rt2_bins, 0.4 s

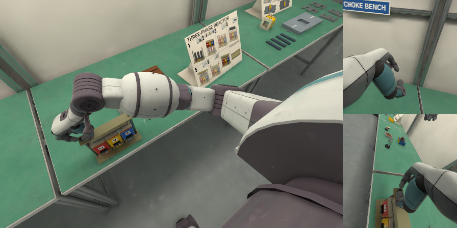R 539 79 932, 0 0 -100, 50 86 0, 5, tips 24 39 134, 27 75 136, 9 56 87. L 758 480 1145, 52 -52 -67, -84 -44 -32, 18, tips 24 -31 134, 25 -86 135, 8 -54 93. Base. Camera 128 -41 1500, 45 -32 -83, -58 -82 0

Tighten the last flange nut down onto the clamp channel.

0 128 128 128 128 128 128 254 122 135 127 133 122 128 128 128 128 128 128 128 128 128 128 215 128 128 128 128 128 128 128 128 128 128 128 128
